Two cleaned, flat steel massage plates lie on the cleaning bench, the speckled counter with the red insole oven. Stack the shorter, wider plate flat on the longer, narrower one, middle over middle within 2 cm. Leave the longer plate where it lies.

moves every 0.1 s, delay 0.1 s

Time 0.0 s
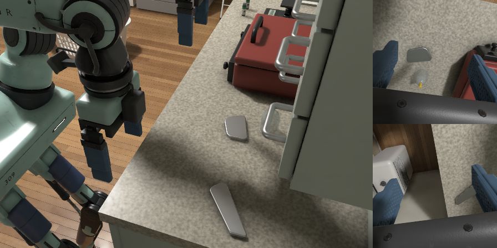C542 R475611356500600500534500594094e401554369 L506604442500600500534500594094e443555481

hold
R501496500 L500496500
R501488499e500489497 L501488500e501489500
R502478499e500478495 L502478499e502476501
R503468499500500499500e500466493 L503468499500500499500e502464502
R504466499e500460493 L504466498e502459503
R503468500e499459493 L503468499e502458505
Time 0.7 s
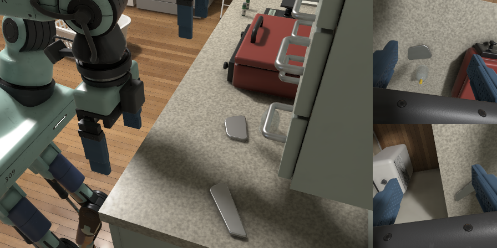C542 R475606356500600500534500594094e401550368 L506598442500600500534500594094e443551481

R499475500e498460492 L499475500e501458506
R497486501500500501500e497470493 L497486501500500501500e500468507
R496495500 L497495501
hold
R497500501
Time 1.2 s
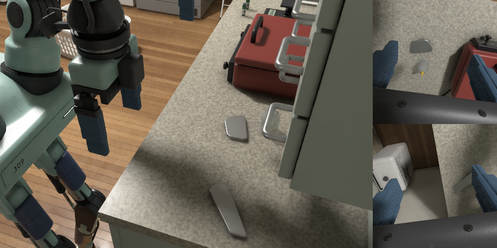C542 R476597356500600500534500594094e401536365 L506590441500600500534500594094e443537483

hold
hold
hold
L508510494500499499500
L514520488500497499500
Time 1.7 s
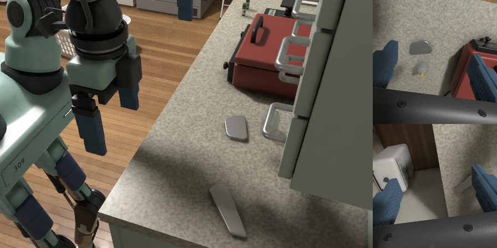C542 R475597356500600500534500594094e401536365 L506590442500600500534500594094e443536483

L522536481500494498500
L528548476499493498500
L531558473499492497500
L530563474499492497500
L527567476499491496500
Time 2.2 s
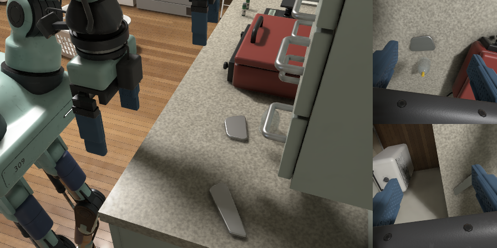C542 R475597356500600500534500594094e401536365 L513602435502600500528500596094e450540477

L524569478499491496500
L522571481499491496500
L520571483499491496500
L516568486499491496500
L512563489499492496500
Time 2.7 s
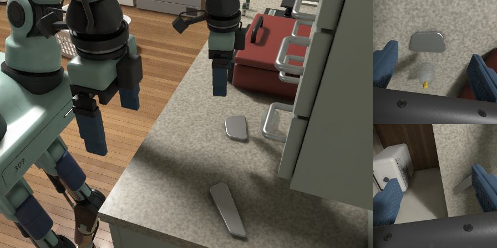C542 R475597356500600500534500594094e401536365 L523628427506600500516499599094e461548469

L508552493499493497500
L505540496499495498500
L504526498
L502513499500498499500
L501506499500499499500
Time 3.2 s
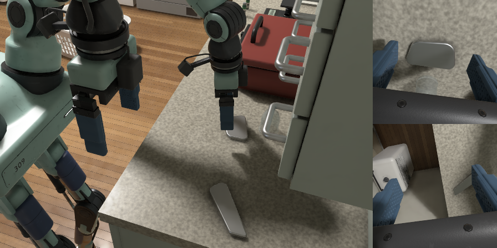C542 R475597356500600500534500594094e401536365 L526648424510600499507500600094e467554463

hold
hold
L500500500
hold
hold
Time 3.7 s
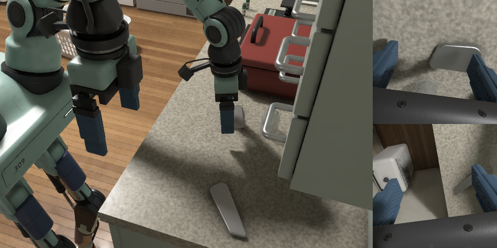C542 R475597356500600500534500594094e401536365 L526649424511599499507500600094e467555463

hold
L499498505
L498496511
L497496520
L497498525500499500500
